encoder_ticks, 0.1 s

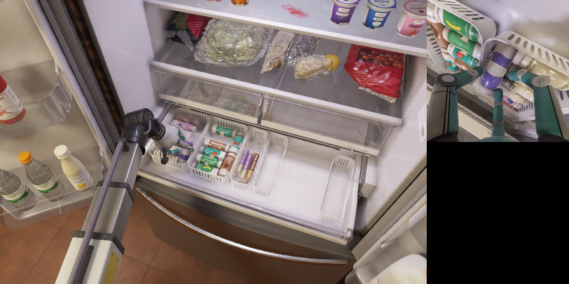R joints 30 114 114 -24 -72 -62, 650 -450 69, 8 -49 -87, 82 53 -23, 46, tips 0 -38 147, 23 16 145, -23 15 145. Torso joints 593. Camera -56 -300 1001, 57 -22 -79, -40 -92 -3
2384,114,114,1775,1228,1343,46,0,-38,147,23,16,145,-23,15,145,593

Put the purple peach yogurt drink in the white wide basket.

2382,112,112,1769,1241,1351,51,0,-40,147,26,18,146,-26,17,145,593
